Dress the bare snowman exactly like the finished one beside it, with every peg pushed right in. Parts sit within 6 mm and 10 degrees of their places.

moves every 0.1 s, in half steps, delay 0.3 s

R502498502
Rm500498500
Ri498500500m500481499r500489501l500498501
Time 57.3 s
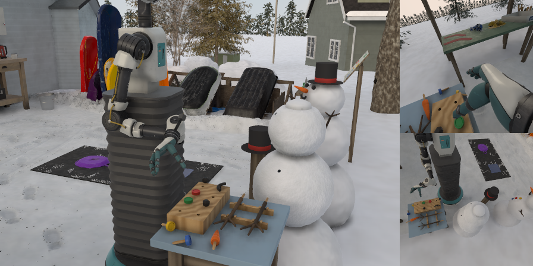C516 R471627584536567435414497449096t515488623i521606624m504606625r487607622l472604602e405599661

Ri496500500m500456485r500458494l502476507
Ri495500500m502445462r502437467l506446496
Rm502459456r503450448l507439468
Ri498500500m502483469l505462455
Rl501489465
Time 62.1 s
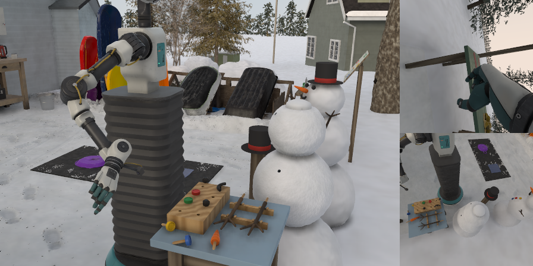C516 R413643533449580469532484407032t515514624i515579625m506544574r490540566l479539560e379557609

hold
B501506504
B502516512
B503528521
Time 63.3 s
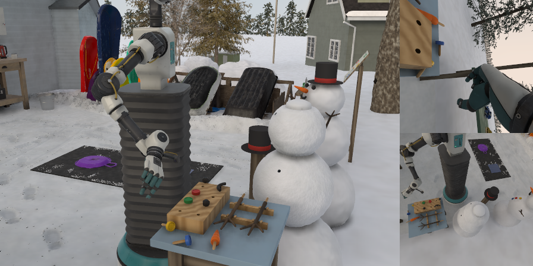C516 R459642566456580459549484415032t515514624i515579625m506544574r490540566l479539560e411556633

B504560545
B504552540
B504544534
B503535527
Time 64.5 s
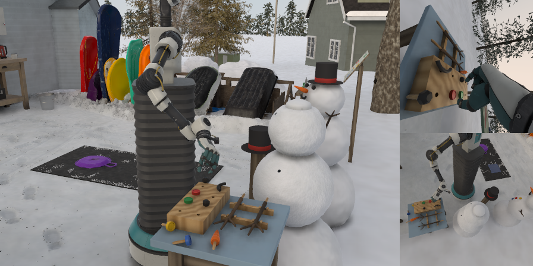C516 R505643615466580451568484428032t515514624i515579625m506544574r490540566l479539560e443557671

hold
hold
R500498498500500502500
R495498490499494508500
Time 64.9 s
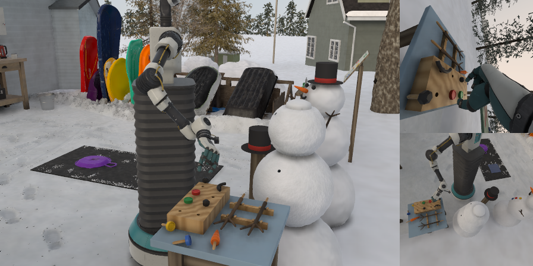C516 R505642617466580450568484428032t515514624i515579625m506544574r490540566l479539560e443556671

R490498479499488516500
R485500471498484524500
R485502469498484526500
R486504475500484522500
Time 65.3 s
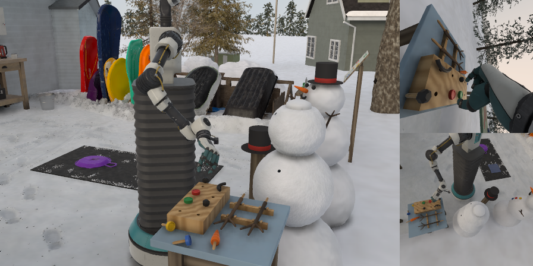C516 R504643614464578449571487431032t515514624i515579625m506544574r490540566l479539560e443556670

R490502483500486518500
hold
hold
R500496502500500502500
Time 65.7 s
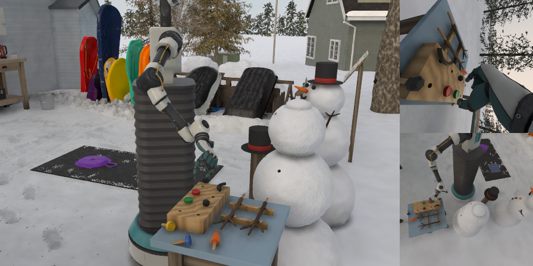C516 R501644608458571444579499439032t515514624i515579625m506544574r490540566l479539560e444555670

hold
hold
hold
R493520493
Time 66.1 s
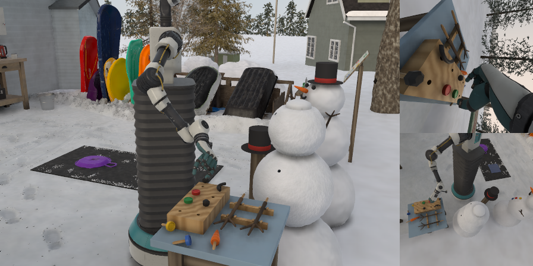C516 R501644608457571444580500439032t515514624i515579625m506544574r490540566l479539560e444556670

R487544485
R480562482
R482562481t500506500i500495500
R485552485
R489538489i500495500
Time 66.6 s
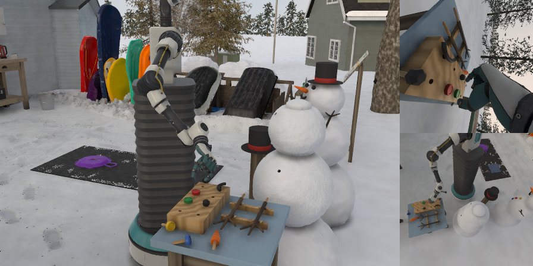C516 R499649606457571444579500439032t515514624i515579625m506544574r490540566l479539560e444565676

R494520495t500504500i500496500
Rt500503500i500496500
R500498502t500503500i500496500
R500498502t500504500i500496500
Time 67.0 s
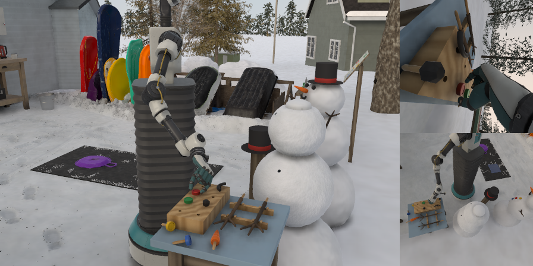C516 R496660603457571444580500439023t515520624i515573625m506544574r490540566l479539560e447574682

Rt500504500i500496500
Rt501500500i500501500
Rt501505499i501494499r500500499l500500499
Rt501512497i501487497m500500497r500500497l500500497
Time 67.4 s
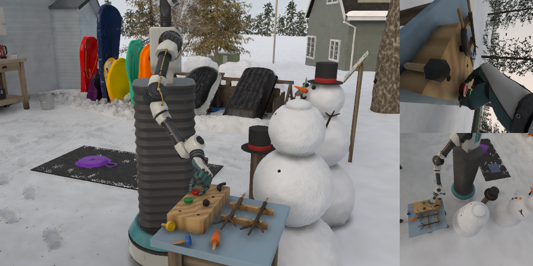C516 R496660603457571444580500440019t515523624i515570625m506544574r490540566l479539560e448574682

Rt502516496i502483496l501500497
R500480502m500500497r500500497
R502452502m500500497r500500497l501501497
R502424500t501513497i502487497m500500497
R502412502500502500500t500507499i501492499m500500497r500500497l500500498
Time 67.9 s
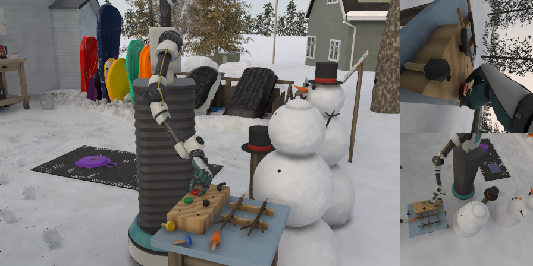C516 R496660603457571444580500439016t515525624i515569625m506544571r490540563l479539557e447573682

R507426507502508496500m500500497r500500497l500500498
R515450515505520490500t501509498i501490497m500500497l500500498
R524470526509530483500t501512498i501488497m500500497r499501498l500501498
R533476535510536481500t501508499i501493499m500500497
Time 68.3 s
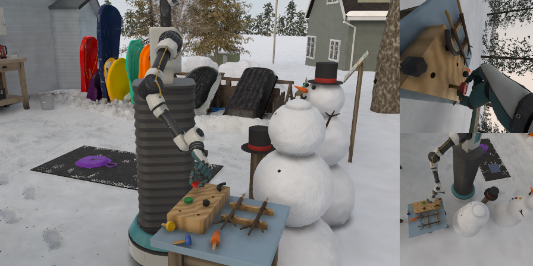C516 R496647602457571444579500439017t515524624i515569625m506544567r491540560l479540554e443556671

R538480547512538481500i501494499m500501498l500501499
R541484555512536481500r500501499l500501499
R542488563514536481500i501492498r500502499
R542492569514536479500
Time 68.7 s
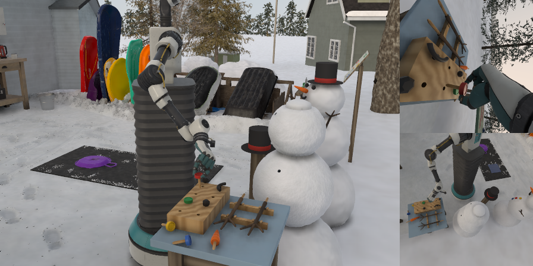C516 R501642608456579457565495425017t515524624i515569626m506544564r490541558l479540552e447552667

R544496572514534479500
R543502577514534479500
R543504579516534479500
R543508581518534478500
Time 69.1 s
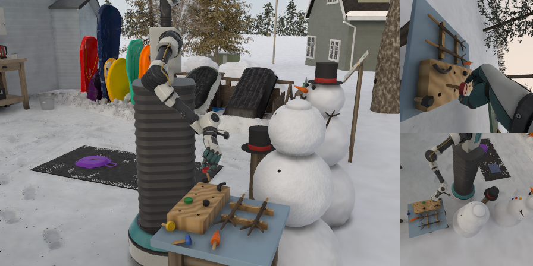C516 R510641622460589477542496409017t515524625i515569625m506545563r490543557l478541551e450555668

R543508583516534479500
R543512585516534479500
R543512585516532479500
R544514587518532478500
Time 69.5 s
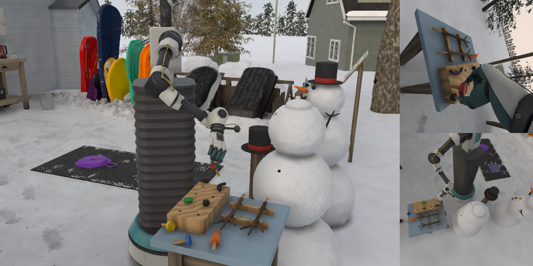C516 R517643636470595494523501403017t515524625i515569625m506545563r490543557l478541551e452564673

R542516587518534478500
R542516589518534478500
R542516589518534480500
R542516589518534480500
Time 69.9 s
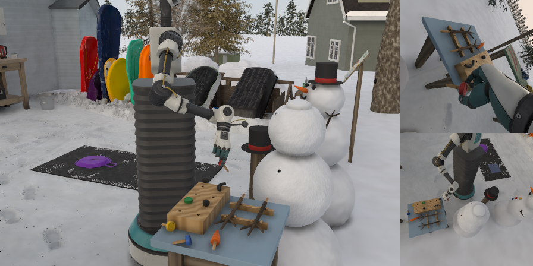C516 R527647655486598512499511401017t515524625i515569625m506545563r490543557l478541551e455575682

R542518589516534481500
R542518589516534481500
R544518589518534480500
R541516585518534480500
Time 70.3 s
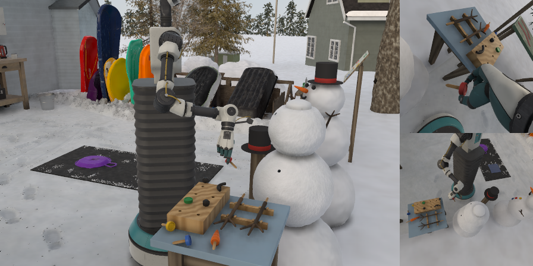C516 R536650672504597524479524405017t515524625i515569625m506545563r490543557l478541551e459585693

R541516585518536480500
R539514579516536481500
R537514575516536481500
R534512569516534481500
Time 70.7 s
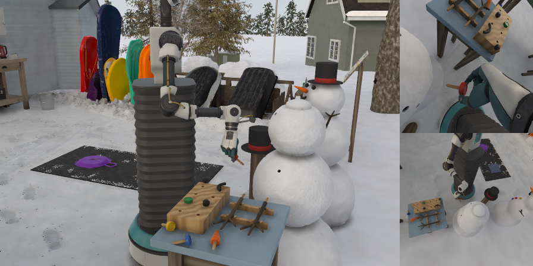C516 R545654689523592532462539416017t515524625i515569625m506545563r490543557l478541551e463593705

R531512560517534483500
R528510550517532483500
R523508536515528485500
R516506523511524487500
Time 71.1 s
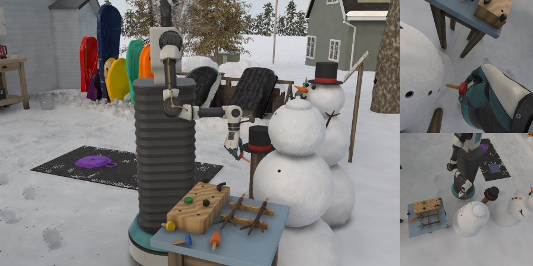C516 R552656702540585534451551430017t515524625i515569625m506545563r490543557l478541551e465597715

R509504513507518491500
hold
hold
hold
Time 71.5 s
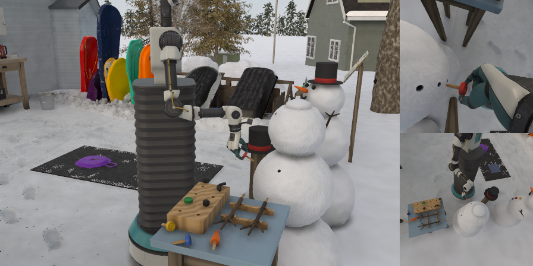C516 R557658708555577532444563446017t515524625i515569625m506545563r490543557l478541551e465598718

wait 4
R502498500
R504502500
R508504499
R510506499
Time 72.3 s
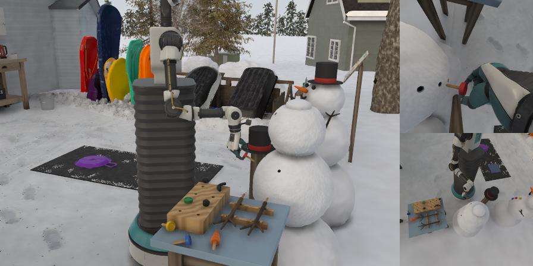C516 R557658708556577532444563446017t515524625i515569625m506545563r490543557l478541551e465598718

R512504499
R512504499
R510504501
R510504501
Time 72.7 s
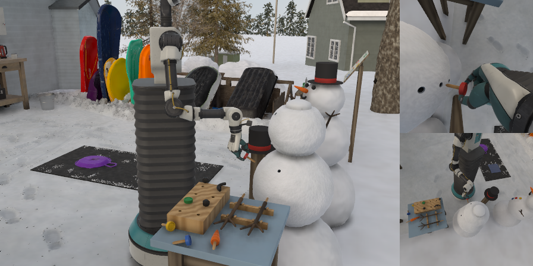C516 R559660707556577532444563446017t515524625i515569625m506545563r490543557l478541551e467598718

R510504499500498500500
R512504497
R510504497
R510502497
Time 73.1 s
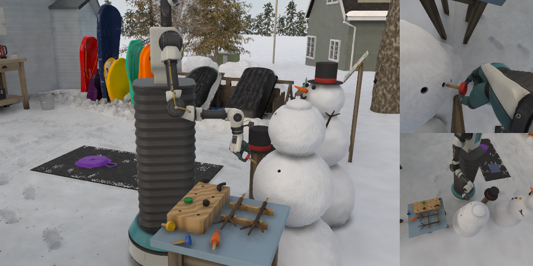C516 R561661707556577532444563446017t515524625i515569625m506545563r490543557l478541551e469598719

R510502497
R512502497
R510504497
R510502497
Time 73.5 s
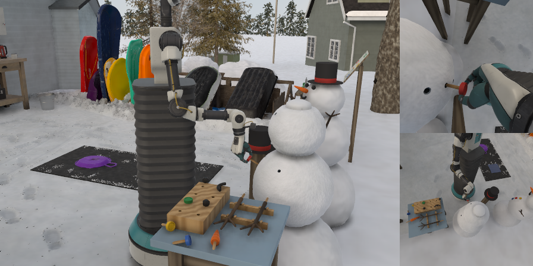C516 R563662706556577532444563446017t515524625i515569625m506545563r490543557l478541551e472598719

R510504497
R512502499
R510502499
R510502497
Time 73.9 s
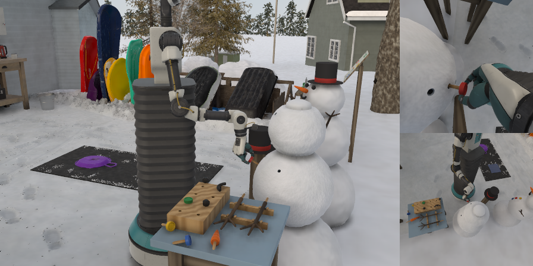C516 R565663705555577532444563446017t515524625i515569625m506545563r490543557l478541551e474598719

R510504497
R510504497
R510502497
R510502497
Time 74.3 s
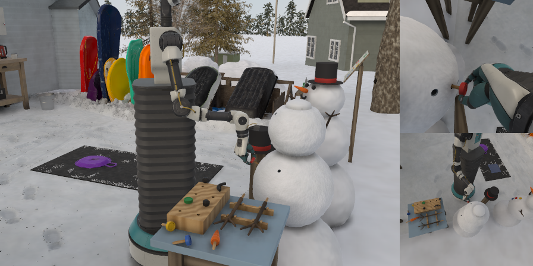C516 R567664704555577532444563446017t515524625i515569625m506545563r490543557l478541551e477597720

R510502497
R510502497
R510502497
R510502497
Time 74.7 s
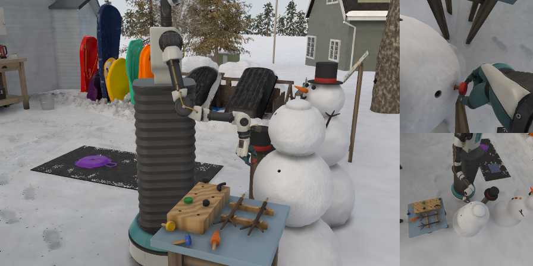C516 R569666704555577532444563446018t515524625i515569625m506545563r490543557l478541551e479597720

R510504497
R510504497
R510504497
R510502497
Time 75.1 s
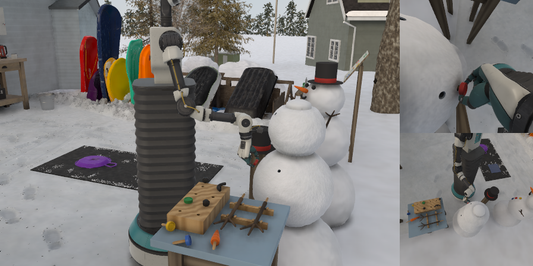C516 R571667703555577532444563446018t515524625i515569625m506545563r490543557l478541551e482597720

R510502497t501509498
R498496502t501511497i501492498
Rt502512497
Rt502511498r500501499
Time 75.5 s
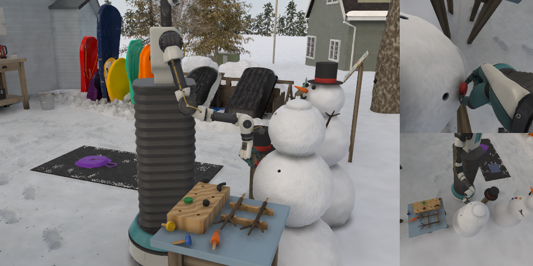C516 R572668702555577532444563446018t514523625i515568625m506545563r490543557l478541551e484596721

Ri501491498
hold
hold
Rt501505499i501495499
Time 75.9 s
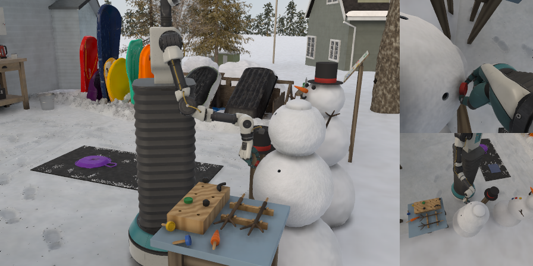C516 R572668702555577532444563446017t514524624i515569625m506545563r490543556l478541551e483596721

Rt499500500i501500500
R498500502t500498500i500502500
Rt500496500i500504500
R498498502t501493500i500507500m500499503r500499502l500499501
